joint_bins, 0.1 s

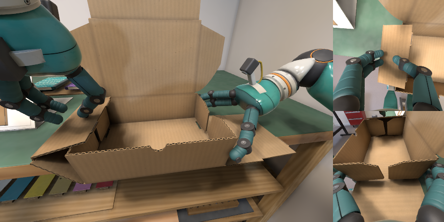R joints 24 29 2 102 -89 90 -153, 414 -136 887, 2 89 -46, 100 -2 0, 126, tips 0 -98 130, 12 87 138, -12 84 140. L joints 86 49 -72 130 -118 99 8, 406 112 942, 41 12 -91, 3 -99 -12, 19, tips 0 18 142, 12 -18 145, -12 -18 145. Torso joints 473. Base. Head -9 30. Camera 197 -15 1050, 85 -14 -50, -16 -99 0

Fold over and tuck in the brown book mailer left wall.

128 128 128 127 128 128 128 255 128 126 127 128 128 128 128 129 128 127 127 127 128 127 128 128 85 128 129 128 128 128 128 128 128 128 128 128 128 128 128 128
